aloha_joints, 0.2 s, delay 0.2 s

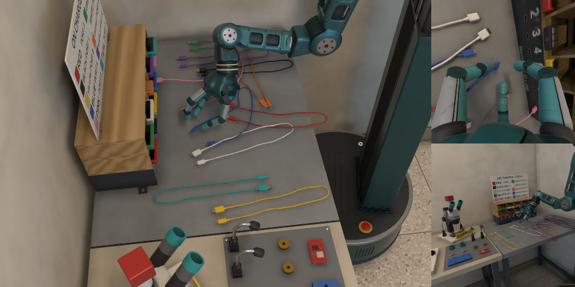R joints -15 7 99 39 -97 35, 482 215 58, 57 40 -72, 79 -50 35, 45, tips 0 -31 153, 27 16 152, -26 15 152. Torso joints 668. Base. Camera 245 1081 1058, 13 -61 -78, -99 -14 -6
[-0.262, 0.125, 1.732, 0.684, -1.700, 0.607, 0.31, 0.000, -0.031, 0.153, 0.027, 0.016, 0.152, -0.026, 0.015, 0.152, 0.668, 0.000, 0.000, 0.000]

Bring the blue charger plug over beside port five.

[-0.331, 0.274, 1.690, 0.651, -1.923, 0.843, 0.31, 0.000, -0.031, 0.152, 0.027, 0.016, 0.152, -0.027, 0.016, 0.152, 0.668, 0.000, 0.000, 0.000]
